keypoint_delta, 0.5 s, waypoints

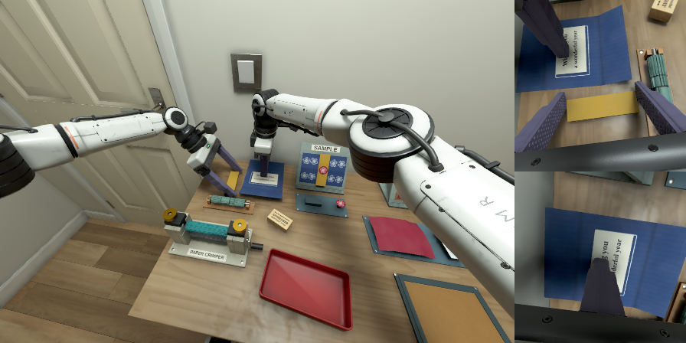R 25 441 451, 0 100 0, -17 0 -99, 0. L -76 430 404, 57 82 -5, -10 0 -99, 103. Base. Head 1 44. Camera 455, 0 69 72, 100 0 0

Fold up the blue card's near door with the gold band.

R500504500500500500500500500 L514503499502500506499500496 B500500500 E500500
